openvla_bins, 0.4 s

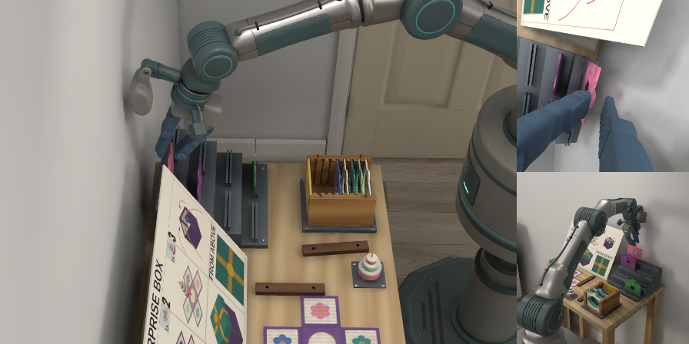R -174 -44 1559, -39 64 66, -92 -27 -29, 18. Camera 2122, 2 -69 -72

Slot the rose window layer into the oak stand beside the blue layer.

128 139 141 127 128 129 51
